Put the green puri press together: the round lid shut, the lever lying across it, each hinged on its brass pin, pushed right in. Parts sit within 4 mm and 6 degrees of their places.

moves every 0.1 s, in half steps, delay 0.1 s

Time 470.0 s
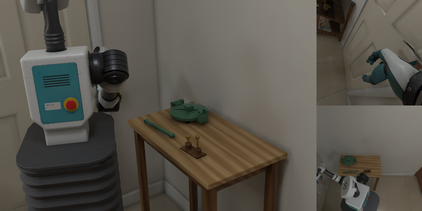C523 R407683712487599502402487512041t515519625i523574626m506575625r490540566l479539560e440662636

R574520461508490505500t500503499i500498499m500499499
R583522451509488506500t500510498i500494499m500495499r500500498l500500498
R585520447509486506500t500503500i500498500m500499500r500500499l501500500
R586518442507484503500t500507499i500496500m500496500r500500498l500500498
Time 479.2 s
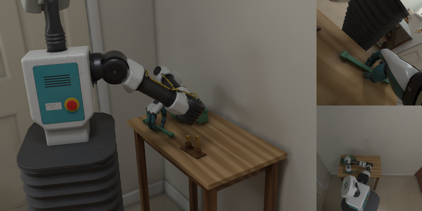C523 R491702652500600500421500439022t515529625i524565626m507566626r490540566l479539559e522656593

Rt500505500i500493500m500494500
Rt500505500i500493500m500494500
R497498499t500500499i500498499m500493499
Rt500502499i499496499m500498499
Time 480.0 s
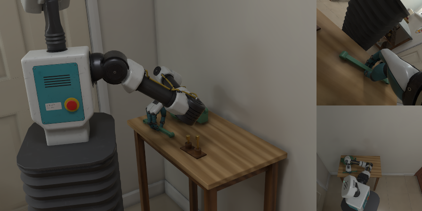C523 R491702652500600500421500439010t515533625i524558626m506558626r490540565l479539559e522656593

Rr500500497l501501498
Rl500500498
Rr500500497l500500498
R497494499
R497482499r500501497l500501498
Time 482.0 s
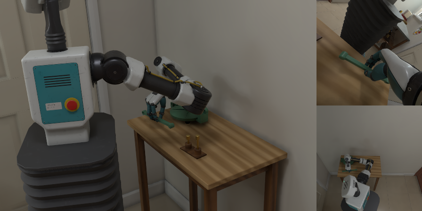C523 R491691652500600499421500439009t515534625i524558626m506558626r490542556l478542551e529646595

hold
hold
B502505495
B506513487
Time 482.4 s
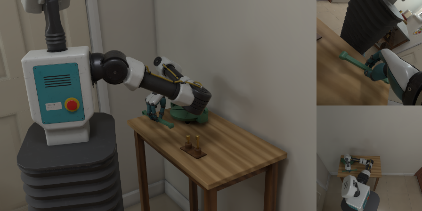C523 R491691652500600500421500439009t515534625i524558626m506558626r490542556l478542551e528647595

R494494499502500499500 B510523478
B515532469
B519540462
B522546456
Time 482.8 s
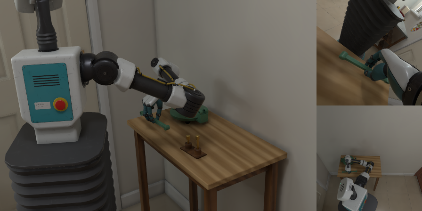C523 R486691649500600500416500446009t515534625i524557626m506558626r490542556l478542551e521646590

B524552449
B527555445
B529558442
B529559441
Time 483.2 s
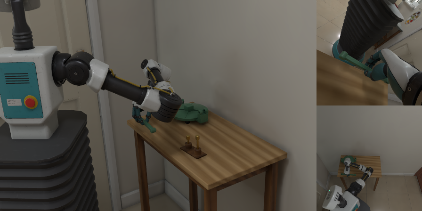C523 R474691646500600500409501460009t515534625i524558626m506558626r490542556l478542551e500646582

B529560441
B529558443
B527555446
B524551450
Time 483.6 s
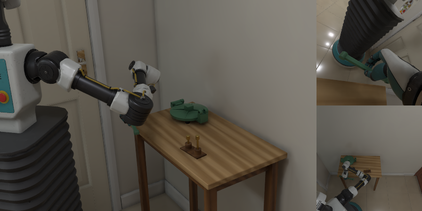C523 R460691645500600500403501476009t515534625i524557626m506558626r490542556l478542551e475646577

B521545456
B518537463
B514529471
B509521479
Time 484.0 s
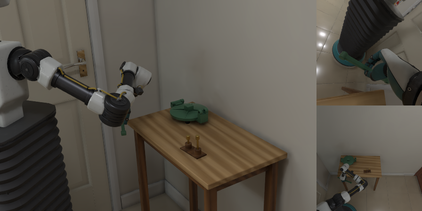C523 R451691646500600500401500489009t515534625i524557626m506558626r490542556l478542551e455646576

B505511489
hold
hold
hold
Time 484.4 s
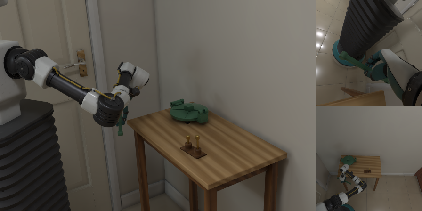C523 R449691646500600500400500492009t515534625i524557626m506558626r490542556l478542551e449645576

R495494503500500500500
R493492504
hold
hold
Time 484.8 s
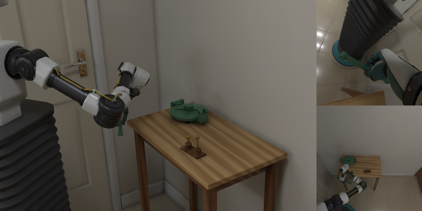C523 R449691646500600500400500492009t515534625i524557626m506558626r490542556l478542551e449646577

R499496498
hold
hold
R505490504500508500500i497488496r500501500
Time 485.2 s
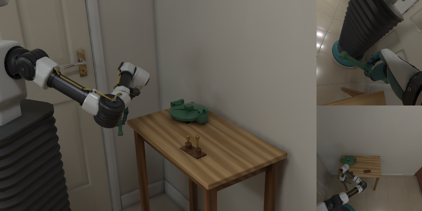C523 R449691646500600500400500492009t515534625i524557626m506558626r490542556l478542551e449646577

R514486508500516500500
R525484513500524500500
R531480516500530500500
R535478518502536499500
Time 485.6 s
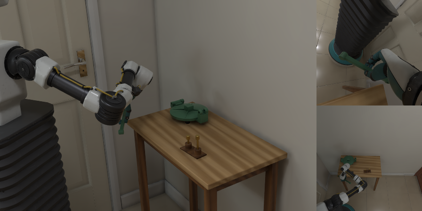C523 R453689648500600500400500505009t515534625i523557626m506558626r490543556l478542551e451643576

R536478520502538499500
R536478520500538500500
R538478519500538500500
R538480519502538499500
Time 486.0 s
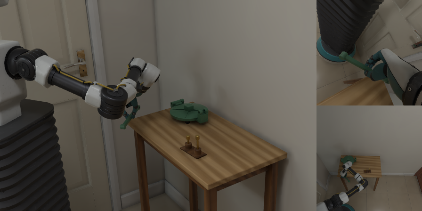C523 R461686652500600500405500532009t515534625i523557626m506558626r490543556l478542551e453637575

R538482519503538501500
R538482519501538502500
R536482520500538500500
R536482520501538497500
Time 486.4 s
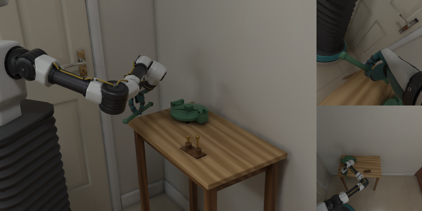C523 R470683656499600501418499558009t515534625i523557626m506558626r490543556l478542551e455632574

R537484517502538499500
R537486517502538499500
R538484519500538500500
R536484520500538500500
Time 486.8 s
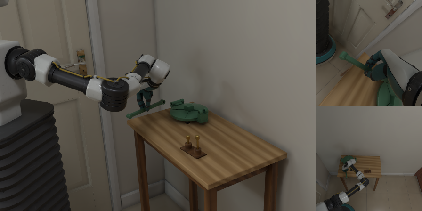C523 R478681660500600501438499578009t515534625i523557626m506558626r490543556l478542551e456629574

R536486520502538499500
R536488520502538499500
R538486519500538500500
R536486520500538500500
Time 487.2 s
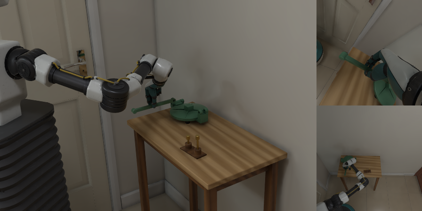C523 R486679664499600502462498592009t515534625i523557626m506558626r490543556l478542551e456630575

R536488520502538499500
R535490518502538499500
R537490517502538499500
R538488519500538500500
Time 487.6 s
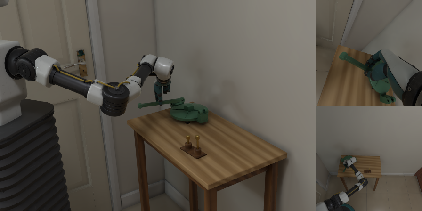C523 R495677669499600502489498599009t515534625i523557626m506558626r490543556l478542551e455635578

R536488520500538500500
R536490520500538500500
R535492518501538497500
R535492518501538497500
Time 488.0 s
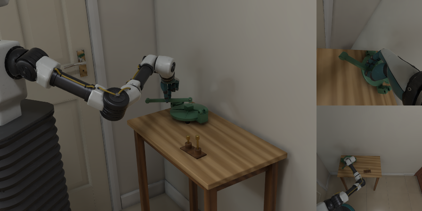C523 R503677673499600503518498598009t515534625i523557626m506558626r490543556l478542551e453643584

R535492518500538500500
R535492518500538500500
R535494518499538498500
R538494519499538498500
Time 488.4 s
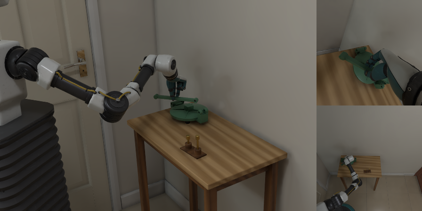C523 R512676677500600503544497590009t515534625i523557626m506558626r490543556l478542551e451650594

R536494520500538500500
R535496518502538499500
R535498518501538497500
R535498518499536498500
